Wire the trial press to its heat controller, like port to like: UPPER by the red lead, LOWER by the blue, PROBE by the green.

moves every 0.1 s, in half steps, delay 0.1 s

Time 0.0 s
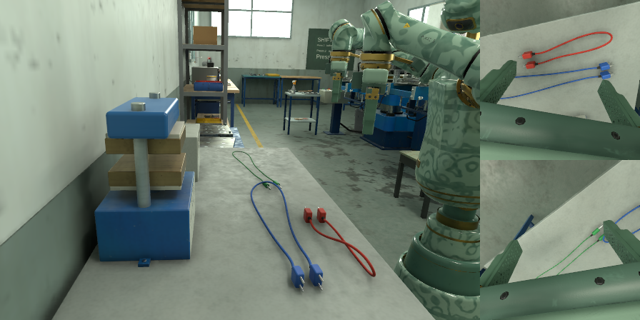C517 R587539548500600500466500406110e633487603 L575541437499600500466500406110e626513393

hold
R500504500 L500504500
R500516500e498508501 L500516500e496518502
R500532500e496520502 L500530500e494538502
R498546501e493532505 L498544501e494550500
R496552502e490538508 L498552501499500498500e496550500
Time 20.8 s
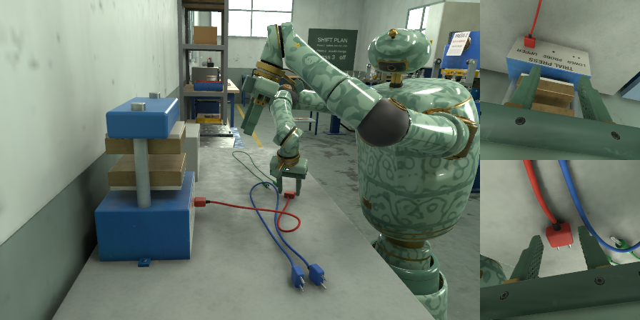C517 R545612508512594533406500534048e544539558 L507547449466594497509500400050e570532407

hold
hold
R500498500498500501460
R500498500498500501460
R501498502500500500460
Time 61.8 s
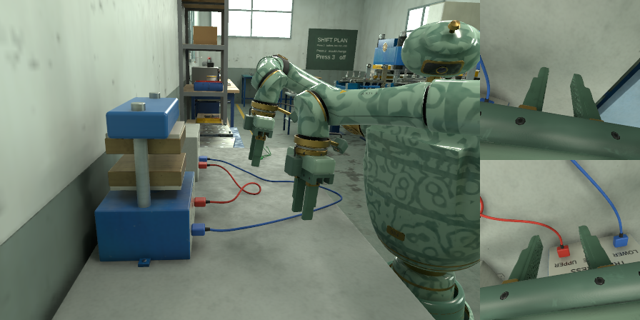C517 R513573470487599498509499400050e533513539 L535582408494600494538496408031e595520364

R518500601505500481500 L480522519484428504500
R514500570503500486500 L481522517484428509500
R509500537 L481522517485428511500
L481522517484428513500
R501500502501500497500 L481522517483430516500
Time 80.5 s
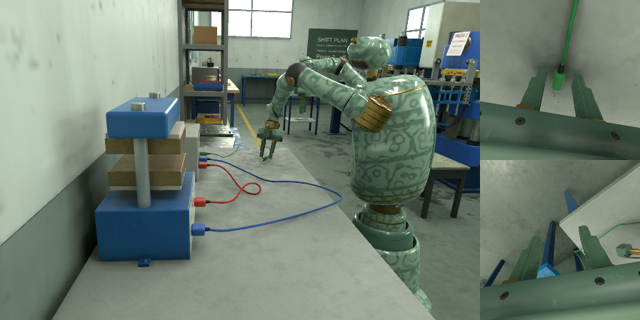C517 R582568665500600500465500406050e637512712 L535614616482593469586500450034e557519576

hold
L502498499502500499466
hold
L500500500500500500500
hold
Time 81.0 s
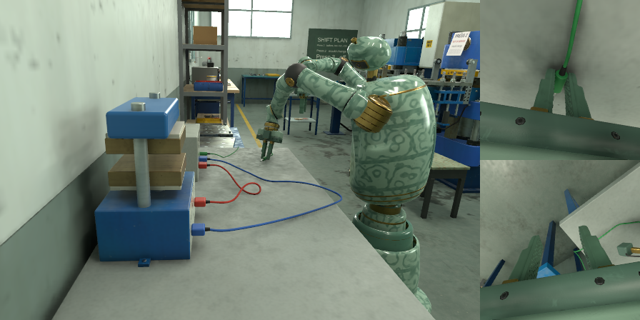C517 R582568665500600500465500406050e637512712 L535614615482594470586500450015e557519575

hold
hold
R491498467484500504500 L498478494500506500500e494490485
R478498436468500511500 L495454489500512500500e489478468
R474498422462500514500 L489432479500520500500
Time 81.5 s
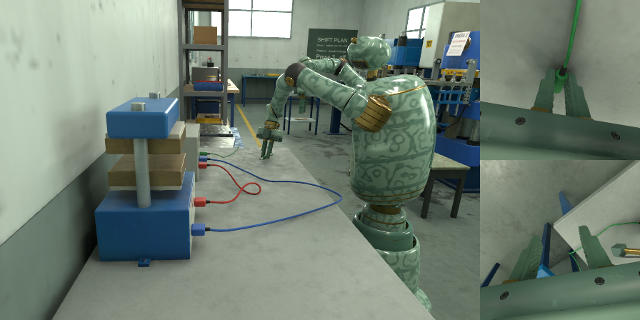C517 R580568660498600493465492407050e636513712 L535611615481593470585500447015e556519574

R476496428464500513500e486528508 L487422469500524500500
R485496454476500510500e499514507 L483424444500526500500
Re502506504 L481438417499524498500
R500498496 L478462394499520498500
L475480383499518498500
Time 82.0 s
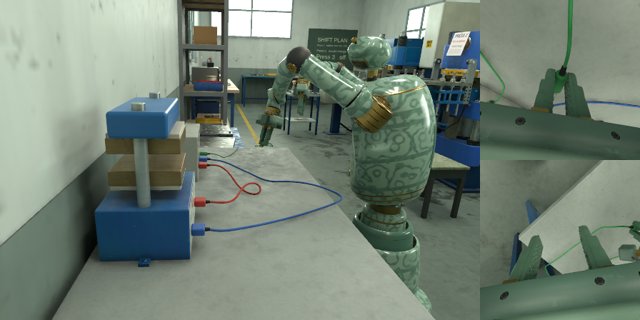C517 R576567649490596473466471410050e634518714 L530594600475594476571501430015e554505556

L477488377499516498500
L478488375497516499500e491510359
L478490375497516499500e493534347
L478492375499516498500e498564338
L477494373497516499500e509588336
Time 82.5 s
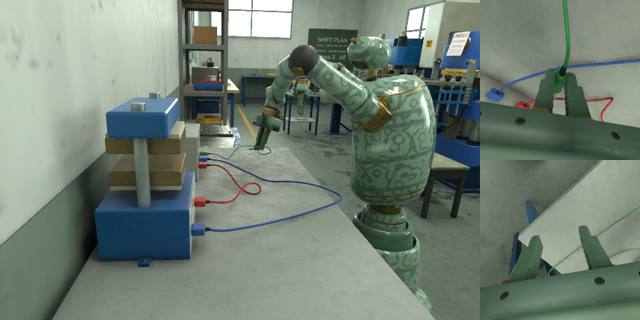C517 R576567649490596472466470411050e634519714 L524590568472594481558501419015e551505519

L477496373498514501500e527598348
L477496371498514501500e550588364
L477498373498516501500e565586380
L479500372497516499500e571586399
L479502372497514499500
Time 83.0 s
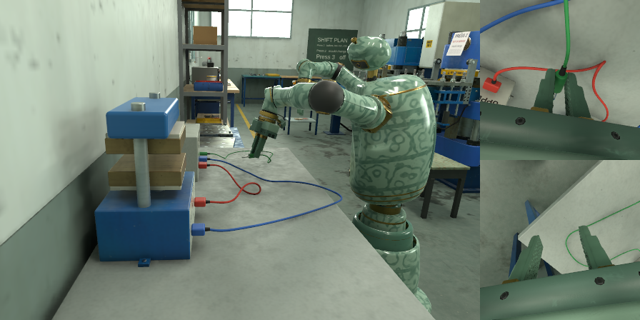C517 R576567648490596472466470411050e634518714 L517589536469594486545502411015e561529480

L477504373498514501500
L477506373498516501500
L479508372498516501500
L480510374498516501500
L478512375498516501500
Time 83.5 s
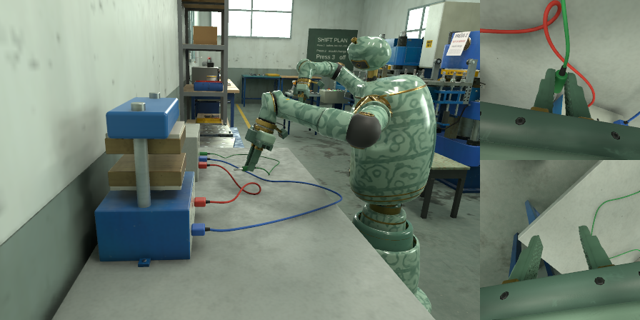C517 R576567648490596472466470411050e634518714 L510590503467594491531502405015e582547462

L478514375498516501500e545544488
L480514374498516501500
L479514377497516503500
L477514377497514503500
L474516385499514503500
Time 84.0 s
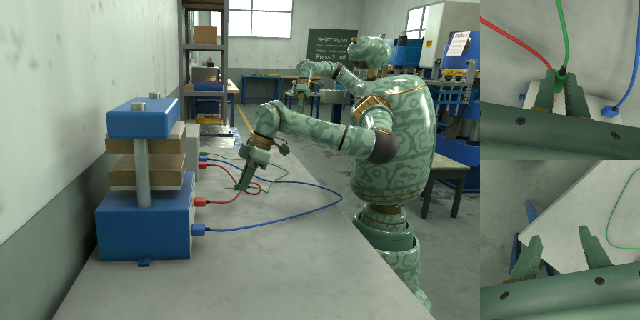C517 R576567648490596472466470411050e634518714 L504593470464593495516501401015e593557458

L464528409498512501500
L456540436496506502500
L457538464
L466530482
L482518492499500503500
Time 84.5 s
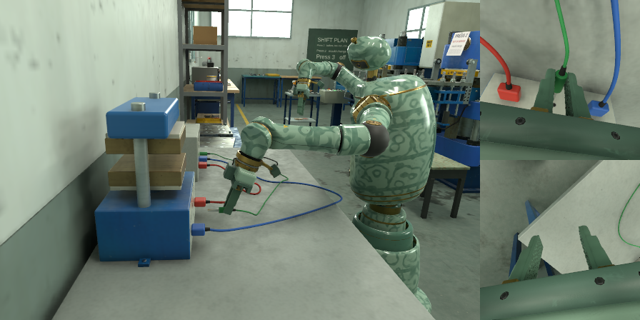C517 R576567648490596472466471411050e634518714 L493601452463593497509500400015e587552460

hold
hold
L500498500
hold
hold
L500498500
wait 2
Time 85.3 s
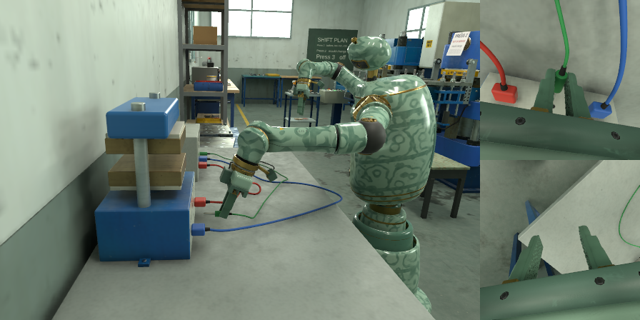C517 R576567648490596472466471411050e634518714 L492603452462593497509500400015e585551461

hold
L486496493
L473494487
L469496489500502500500
L474496494
L477498497
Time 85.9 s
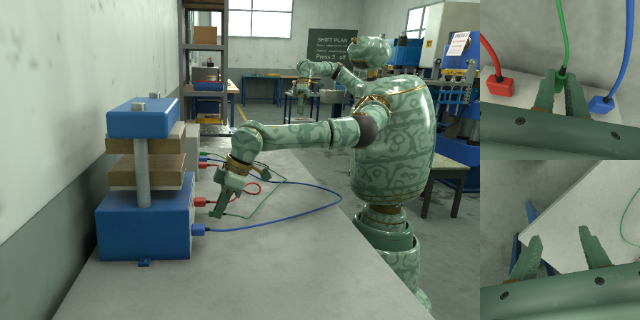C517 R576567648490596472466471411050e634518714 L487603450463593497508501400015e579547463

L478498498e475494517
L475496497e471498519
L472494496499498503500e474500520
L474494496
L474496496
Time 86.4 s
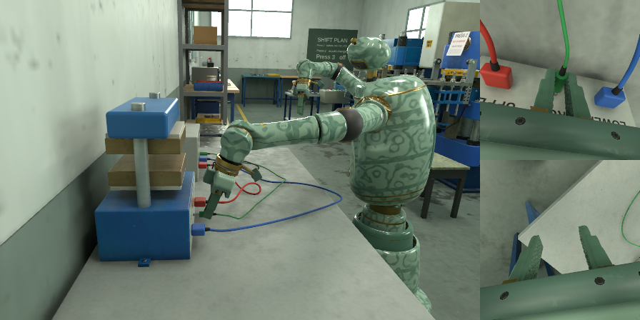C517 R576567648490596472466471411050e634519714 L481603450464593498508501400015e571545468

L470496495
R497500499499500498500 L465496493
R495500498500500500500 L497504497500500500500
L495506498500500500500 B500500500
hold
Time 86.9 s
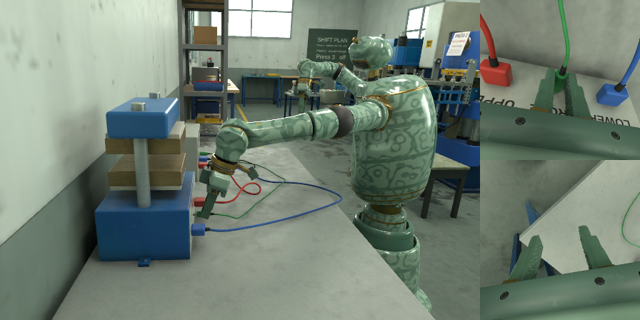C517 R577567649489595472466470411050e634518714 L480603450466594499507501400015e567545471

hold
hold
hold
L497504499
L500504500
L502502499
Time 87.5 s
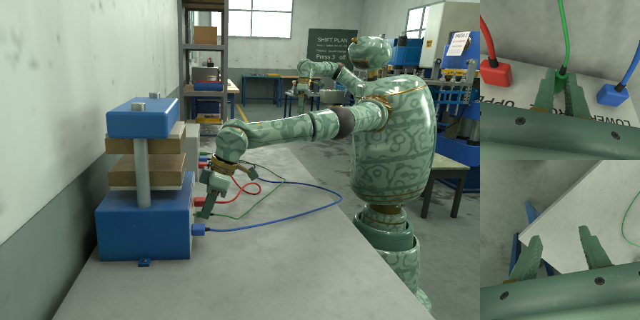C517 R576567649489595472467470411050e634519714 L480603450466594499507501400015e568545471

hold
L503500501
L500502500500500500500
L496502500501500502500
L491502499499500503500
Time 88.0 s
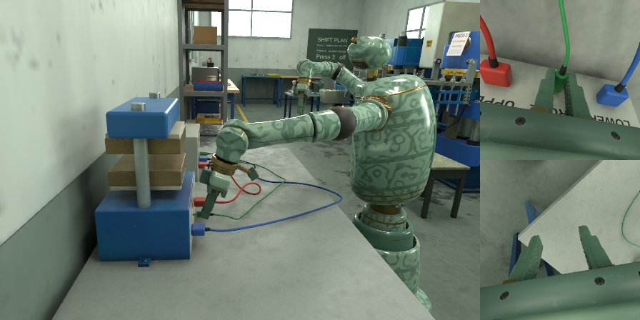C517 R576567648489595472467470411050e634518714 L480603450466594498507501400015e568545470

L487502499499500503500
L486502497
L486502497
hold
R499500498
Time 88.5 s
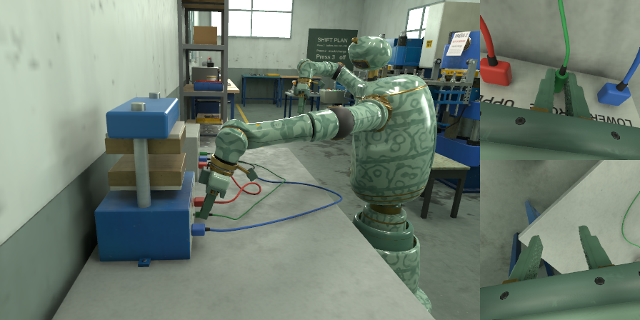C517 R576567649489595472467470411050e634518714 L479603450465594498507501400015e567545472

hold
hold
L490502498500502504500
L488502498
L487500499501496502500
L484500498
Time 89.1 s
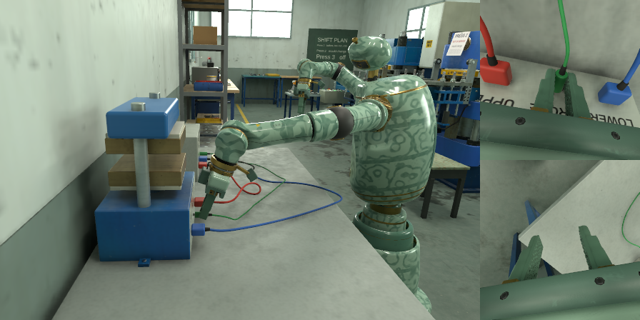C517 R577567649489595472467470411050e634519714 L479603450465594499506501400015e567545472

L484500498
L488500498499500503500
hold
hold
L497500499500500500500
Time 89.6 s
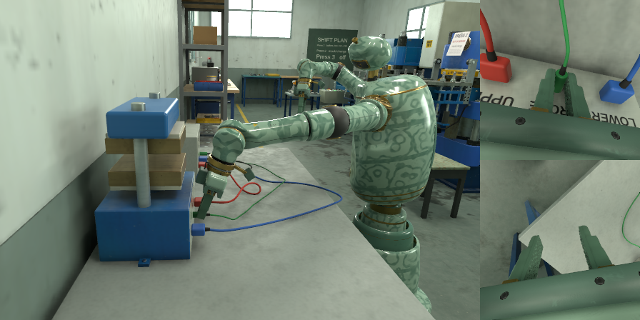C517 R576567648489595472467470411050e634518714 L477603450465594499507501400015e565545474

L504500498
L504500500500500500500
L504500500500500500517
hold
hold
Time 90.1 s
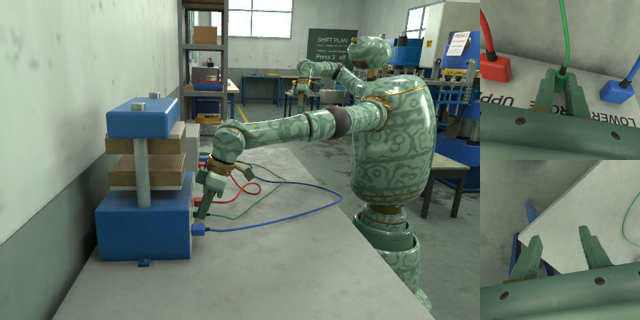C517 R576567648489596472466470411050e634519714 L478603450465594498507501400026e566545473

hold
L502496499
L509476501
L522452502
L546428502502500499500
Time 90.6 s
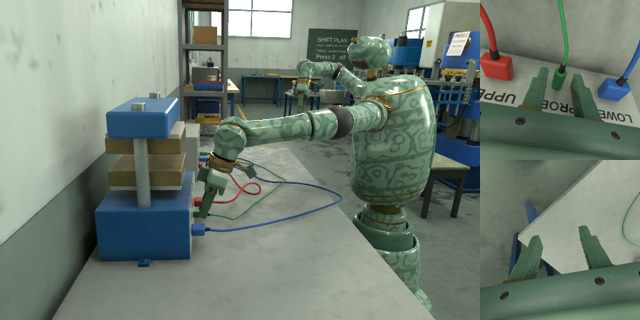C517 R576567648489596472467470411050e634519714 L479600450465594498507501400032e567544472

L567414505
L582408505
L587410505
L573428504501500497500
L551450503
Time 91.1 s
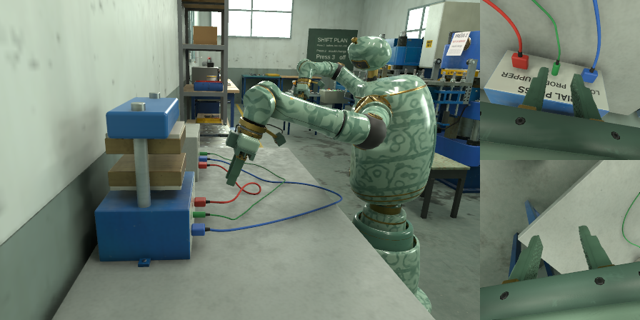C517 R576567648489595472467470411050e634519714 L498577450464593498507501400032e585548461

L527474502
hold
hold
hold
hold
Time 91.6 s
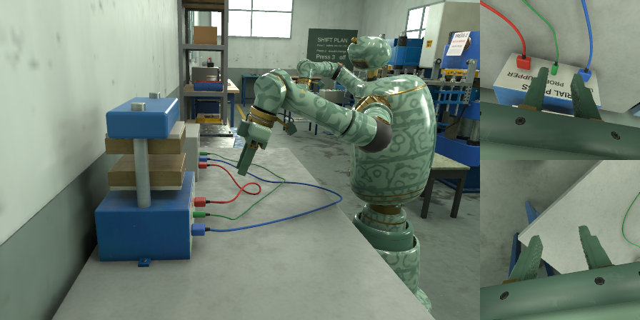C517 R576567648489596472467470411050e634519714 L503572450466594499507501400032e588550459

hold
L502498499
hold
hold
L502500499
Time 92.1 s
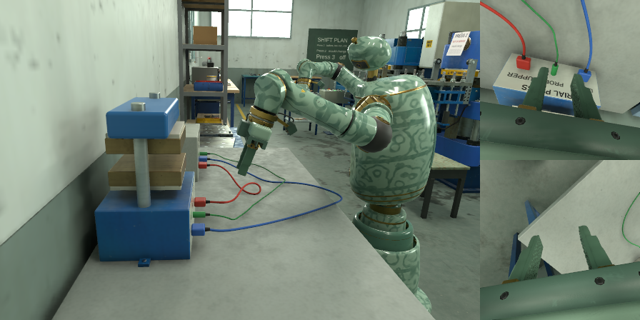C517 R576567648489596472467470411050e634518714 L503572450466594499507501400032e588549459

hold
hold
hold
hold
hold
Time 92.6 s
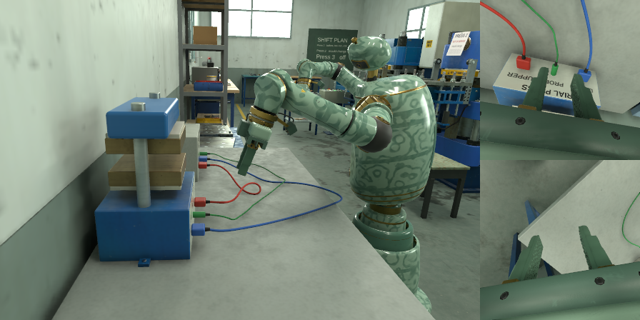C517 R576567648489596472467470411050e634518714 L503572450466594499507501400032e588549459

done
